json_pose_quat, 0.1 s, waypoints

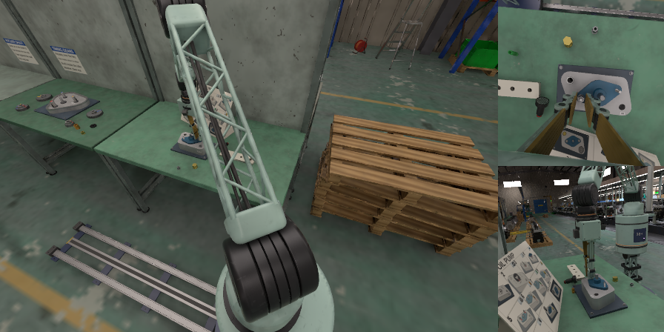R 673 -663 103, 0 0 -100, 100 -4 0, 22. Base. Camera 11 135 859, 27 -64 -72, -92 -38 0
{"arm": {"position": [0.673, -0.663, 0.103], "rotation": [0.003, 0.721, 0.693, 0.000], "gripper": 0.022}, "base": [0.000, 0.000, 0.000]}

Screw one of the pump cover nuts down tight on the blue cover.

{"arm": {"position": [0.672, -0.663, 0.103], "rotation": [0.003, 0.590, 0.807, 0.000]}}
